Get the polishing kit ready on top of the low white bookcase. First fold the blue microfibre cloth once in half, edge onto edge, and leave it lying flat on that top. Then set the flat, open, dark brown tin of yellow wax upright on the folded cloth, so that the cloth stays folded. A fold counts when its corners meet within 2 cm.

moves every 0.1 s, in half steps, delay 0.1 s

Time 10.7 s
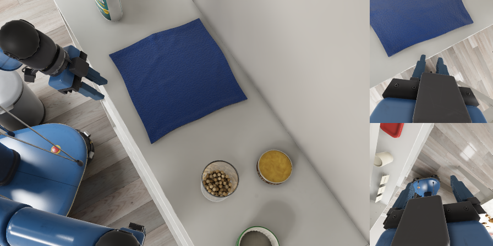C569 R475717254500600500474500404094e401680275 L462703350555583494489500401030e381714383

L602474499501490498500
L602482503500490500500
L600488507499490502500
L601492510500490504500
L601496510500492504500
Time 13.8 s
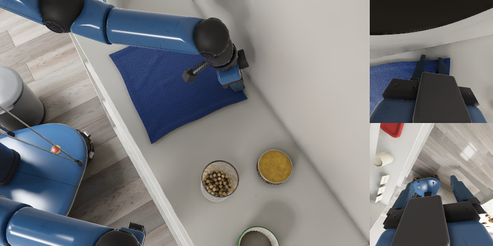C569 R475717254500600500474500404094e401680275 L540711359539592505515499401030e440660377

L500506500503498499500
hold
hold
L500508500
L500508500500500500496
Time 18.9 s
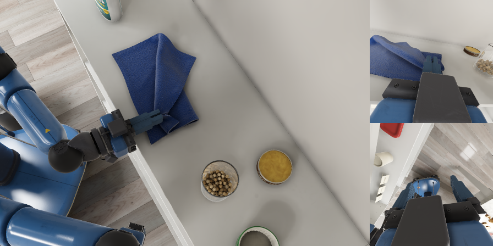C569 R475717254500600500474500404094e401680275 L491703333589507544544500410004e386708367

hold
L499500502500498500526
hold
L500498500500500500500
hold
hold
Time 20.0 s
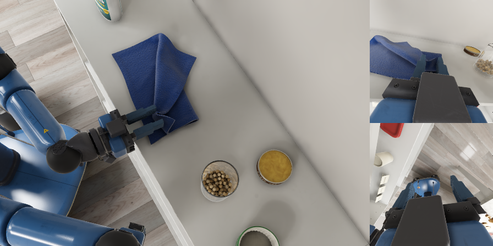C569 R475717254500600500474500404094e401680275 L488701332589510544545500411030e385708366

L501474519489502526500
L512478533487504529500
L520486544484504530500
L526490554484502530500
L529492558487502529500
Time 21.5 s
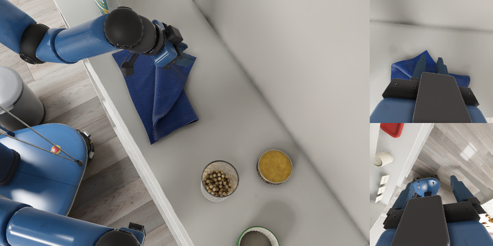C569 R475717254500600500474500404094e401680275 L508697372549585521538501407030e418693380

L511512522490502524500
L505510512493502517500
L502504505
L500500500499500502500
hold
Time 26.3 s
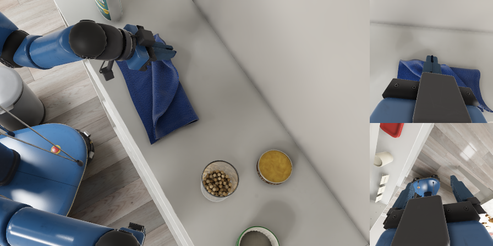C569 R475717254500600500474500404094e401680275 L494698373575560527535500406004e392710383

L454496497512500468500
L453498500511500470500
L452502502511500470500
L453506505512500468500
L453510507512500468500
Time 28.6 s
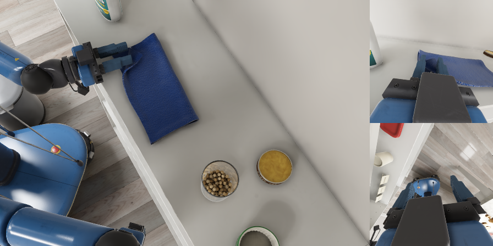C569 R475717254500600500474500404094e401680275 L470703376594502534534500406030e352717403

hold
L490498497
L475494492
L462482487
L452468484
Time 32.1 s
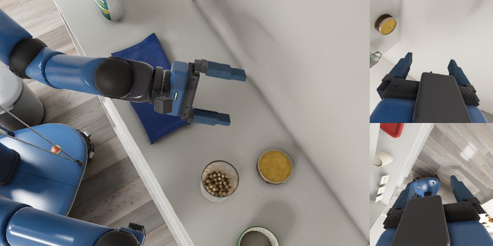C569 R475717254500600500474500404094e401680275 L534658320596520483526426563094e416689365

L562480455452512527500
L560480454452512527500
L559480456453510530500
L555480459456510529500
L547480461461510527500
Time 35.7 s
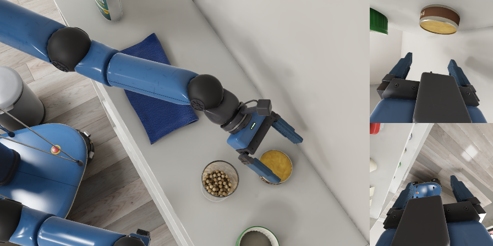C569 R475760254500600500474500404094e401723275 L559692300577537448556500583094e441680362

R500528500e503538499 L498530499e500536500
R500520500e503528499 L500520500e500526500
L499508502
R497502501
hold
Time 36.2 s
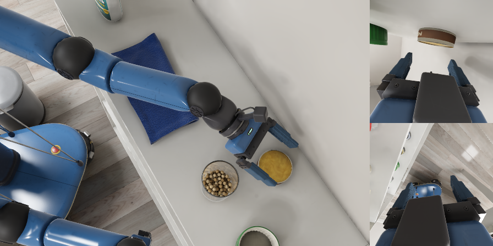C569 R476766254500600500474500404094e401729275 L560697300577537448556500583094e441686362

hold
hold
R500500500 L500516500
L499530502
L499538502
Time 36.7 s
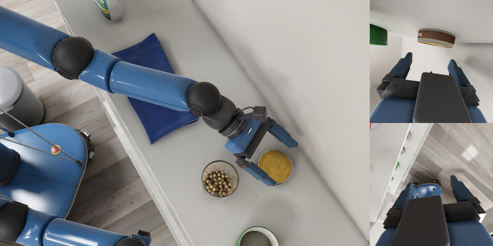C569 R475766254500600500474500404094e401729275 L559700300577538448556500583094e441688362

L499538502
L497536501
L500528500
L500514500
hold
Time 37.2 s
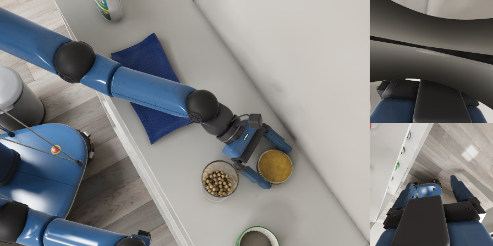C569 R475766254500600500474500404094e401729275 L559709300577537448556500583094e441691363

hold
L498498499499500502480
hold
L500498500500500500500
hold
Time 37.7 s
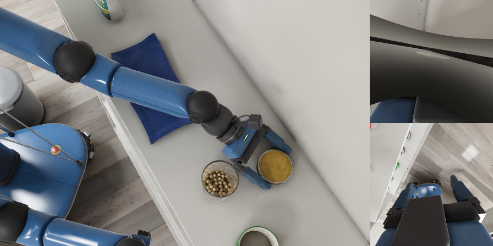C569 R475766254500600500474500404094e401729275 L559709300577538448556501583094e441691363

hold
hold
hold
hold
R500496500 L499496502
R500488500e500488500 L499488502e500492500
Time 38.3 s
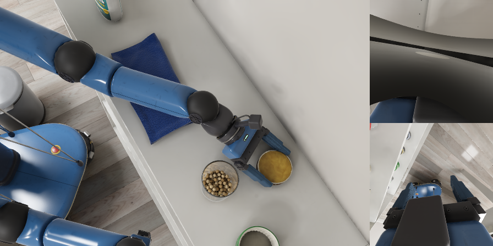C569 R475766254500600500474500404094e401729275 L559709300577538448556500583080e441691363

R500476500e500474500 L500474500e500476500
R497464501e500466500 L498460499e500466500
R497452501e500462500 L496452500e500464500
R497452501e500460500 L497450501e500462500
R498456499e500460500 L499454502e500460500
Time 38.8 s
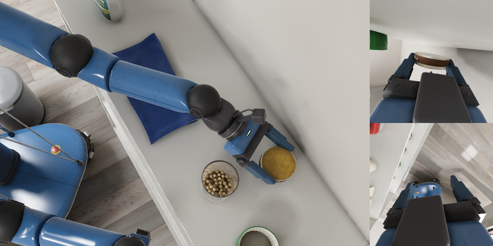C569 R475755254500600500474500404094e401720275 L559699300577538448556500583080e441682363

R500460500e500460500 L500458500e500460500
R500462500e500462500 L500462500e500462500
R499462502e500462500 L500462500e500464500
R499464502e500462500 L497462501e500464500
R500458500e500458500 L497456501e500462500
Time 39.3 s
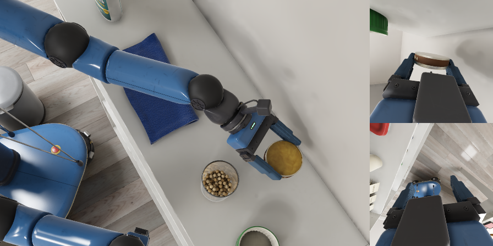C569 R475744254500600500474500404094e401709275 L559687300577538448556500583080e441671363

R498458499e500460500 L497456501e500460500
R498460499e500460500 L500458500e500460500
R497462501e500462500 L500462500e500462500
R499462502e500462500 L500462500e500464500
R500464500e500462500 L499462502e500464500
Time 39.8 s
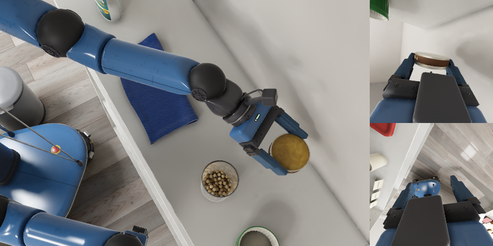C569 R475733254500600500474500404094e401698275 L559676300577538448556500583080e441660363

R500462500e500462500 L497460501e500464500
R498464499e498462499 L497462501e500464500
R497474501e497466501 L498474499e500464500
R497486501e497480501 L498488499e500480500
hold
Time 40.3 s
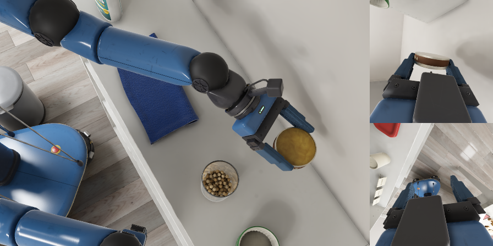C569 R475726254500600500474500404094e401689275 L559669300577538448556500583080e441651363

R500500500 L500500500
hold
hold
L495496504
L490496506
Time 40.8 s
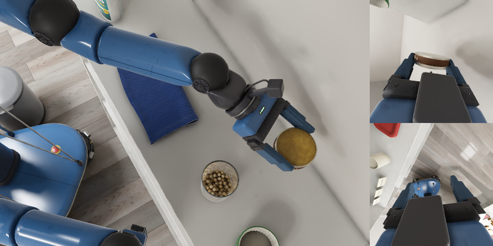C569 R475726254500600500474500404094e401689275 L559669301577538448556500583080e441652363

L486500511
L478500516
L470502523
L461504527
L454506532
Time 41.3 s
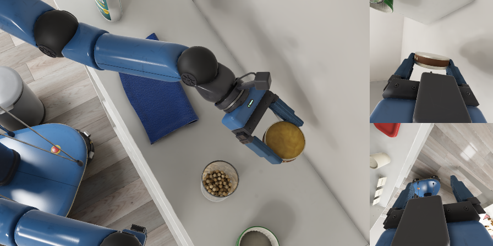C569 R475726254500600500474500404094e401689275 L552670306577538448556500583080e436670366

L447508538500502500500
L439510540
L431514545498502499500
L427516550498504499500
L422518554
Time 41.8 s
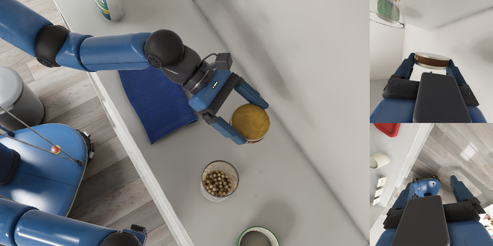C569 R475726254500600500474500404094e401689275 L535674318576537447557501582080e425692373

L421520556
L421522556500502500500
L420524558
L421526556
L421528556
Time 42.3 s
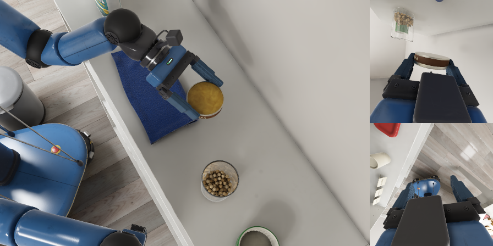C569 R475726254500600500474500404094e401689275 L513680334576537446558500582080e409709383

L424530555500500500500
L426536556500498500500
L427540554500496500500
L433550551
L443558545500498500500
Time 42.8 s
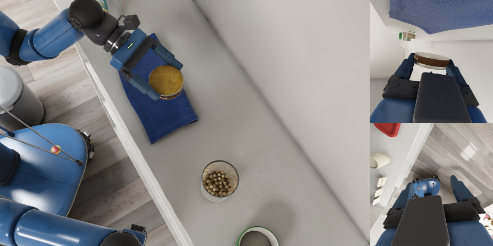C569 R475726254500600500474500404094e401689275 L493691349577537448556500583080e388721392

L462562530501498498500
L482562513
L495550504500498500500
L500534500
L500516500
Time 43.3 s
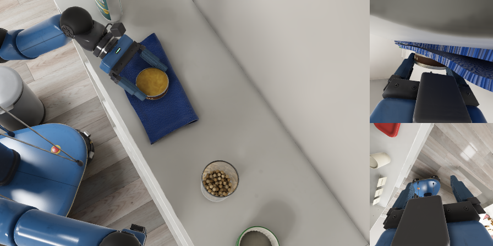C569 R475726254500600500474500404094e401689275 L487706354578537449555500584080e374725395

L500504500
hold
hold
L499498502500500500514
hold
hold
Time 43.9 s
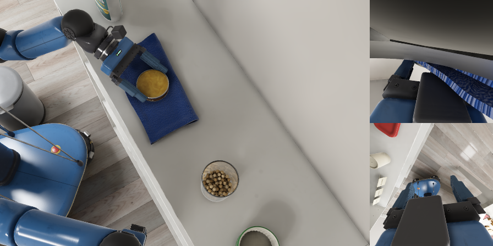C569 R475726254500600500474500404094e401689275 L487706354578537449555500584080e374725395

hold
L498500499
hold
L500496500
L500480500
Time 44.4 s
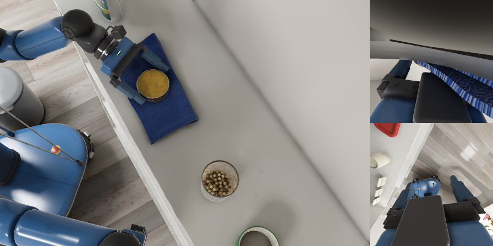C569 R475726254500600500474500404094e401689275 L487706354578537449555500584094e374725395

L497462501
L486446502500502500500
L471434503
L453438505500504500500
L440448507500506500500
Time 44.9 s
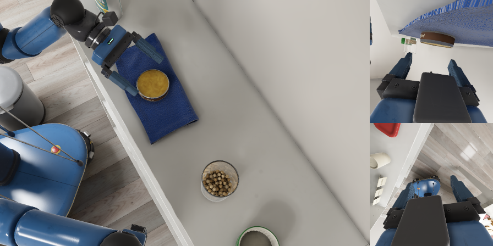C569 R475726254500600500474500404094e401689275 L481692354577537448556500583094e378724395

L443460506
L455470504500504500500
L477484501
L495496502
hold
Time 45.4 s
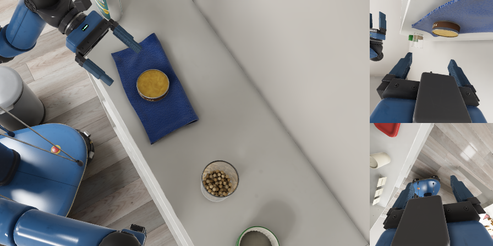C569 R475726254500600500474500404094e401689275 L472685356576537446558500581094e376725395

hold
hold
hold
hold
hold
hold
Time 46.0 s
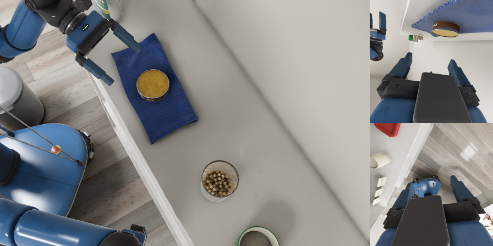C569 R475726254500600500474500404094e401689275 L472685356575537446558500581094e376725395

hold
hold
hold
hold
hold
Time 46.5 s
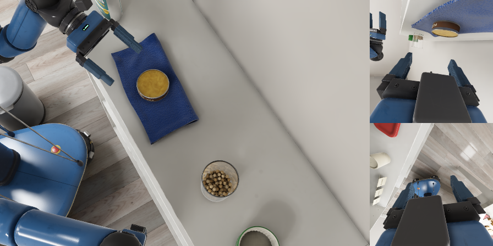C569 R475726254500600500474500404094e401689275 L472685356575537446558500581094e376725395

hold
hold
hold
hold
hold
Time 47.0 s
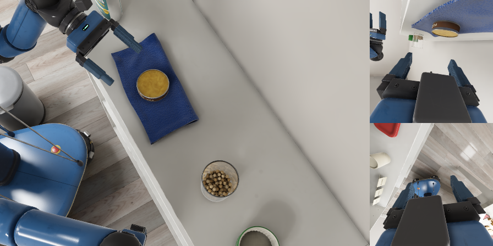C569 R475726254500600500474500404094e401689275 L472685356575537446558500581094e376725395

done
